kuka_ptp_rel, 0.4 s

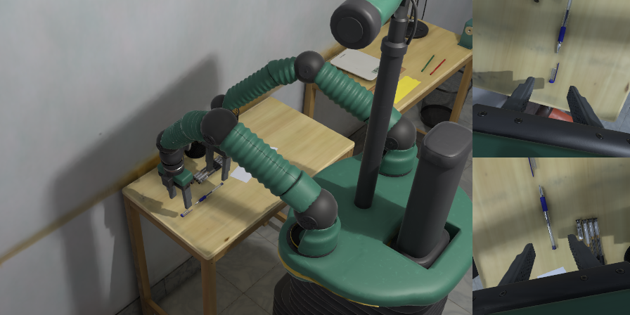R joints -10 58 18 75 -13 46 -62, 562 24 78, 0 11 -99, 100 0 0, 58. L joints 16 53 19 86 -13 43 -84, 562 197 78, 0 -10 -99, -100 -1 0, 58. Torso joints 628. Camera -468 1110 1460, 49 -57 -66, -75 -66 1

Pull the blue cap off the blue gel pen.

R: PTP_REL {A1 2.58, A2 -5.83, A3 1.12, A4 2.36, A5 0.90, A6 3.53, A7 -1.54}
R: GRIP(60.3)
L: PTP_REL {A1 2.72, A2 -4.81, A3 1.42, A4 -0.09, A5 1.14, A6 5.17, A7 -2.08}
L: GRIP(59.9)
